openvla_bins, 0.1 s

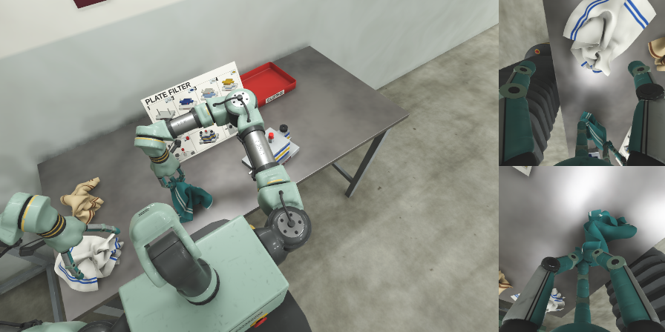R -274 56 939, 5 57 82, 62 63 -47, 2, tips 0 -6 148, 9 6 147, -7 7 146. L -473 236 758, 5 57 82, -89 -35 29, 142, tips 0 82 147, 71 -41 147, -71 -41 147. Base. Camera 913, -5 -57 -82

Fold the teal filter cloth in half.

135 125 127 129 134 137 81 128 128 128 128 128 128 128 128 128 128 128 128 128 128 128 255 128 128 128 128 128 128 128 128 128 128 128 128
